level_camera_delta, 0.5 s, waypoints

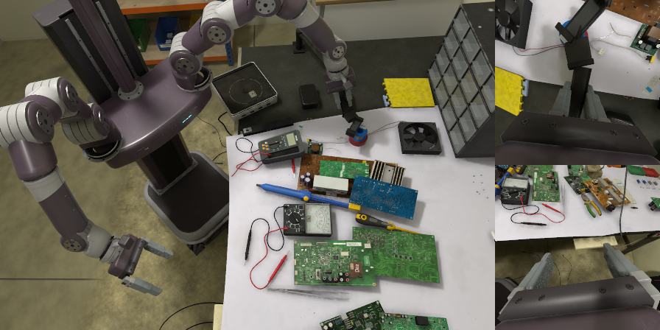R -304 865 197, 73 63 -26, -7 -31 -95, 94. L 256 940 786, 27 94 -20, -96 26 -6, 27. Camera 1777, -8 86 50, 100 9 0

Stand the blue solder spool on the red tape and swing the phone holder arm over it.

R500500500500500500500 L515499504500496499537
